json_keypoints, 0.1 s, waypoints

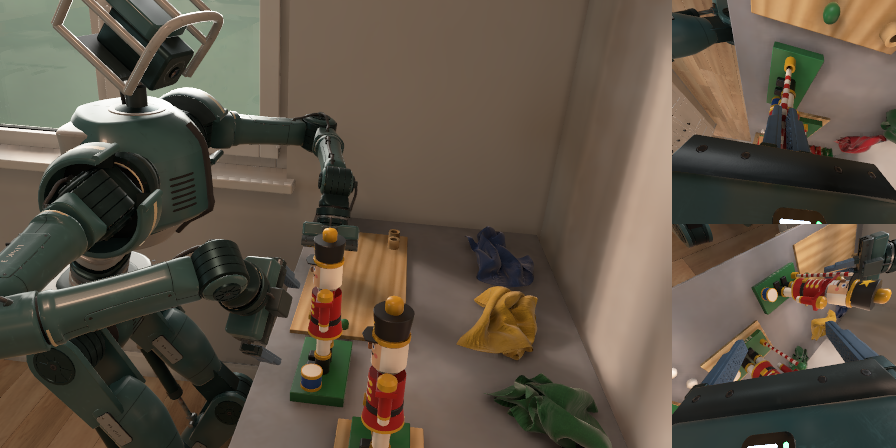R 356 -284 979, 26 63 -73, 10 73 67, 110. L 391 -4 885, 0 -51 -86, 100 0 0, 8. Base. Camera 500 -1062 1501, -8 91 -41, 99 11 5
{"right": {"points": [324.8, -359.7, 1065.8, 350.0, -331.3, 934.7, 362.7, -236.0, 1022.3]}, "left": {"points": [391.5, 57.6, 987.8, 405.6, -3.5, 884.5, 377.4, -3.5, 884.5]}, "base": [0.0, 0.0, 0.000]}

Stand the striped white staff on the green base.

{"right": {"points": [325.3, -358.4, 1066.1, 350.3, -331.4, 934.7, 362.6, -235.1, 1021.1]}, "left": {"points": [392.4, 56.4, 972.4, 401.8, -3.6, 868.5, 381.5, -3.4, 868.5]}, "base": [0.5, -0.3, 0.000]}
